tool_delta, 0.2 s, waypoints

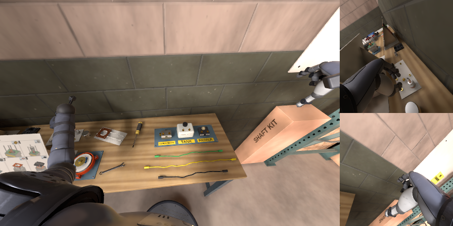R 422 210 308, 14 87 48, 24 -49 83, 62, tips 15 -6 124, 15 99 125, 6 44 74, -10 40 66, -22 39 59. L -649 576 437, -14 97 18, 99 12 11, 15, tips 15 -32 123, 23 -61 124, 6 -63 124, -10 -40 65, -22 -39 59. Base. Camera 1557, 0 72 69, 100 0 0

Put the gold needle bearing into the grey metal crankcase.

R500500500500500500499t500500500i500500500m500500500r500500500l500500500 L504484514500500494504t499503501i500497501m500498501r500500501l500500501
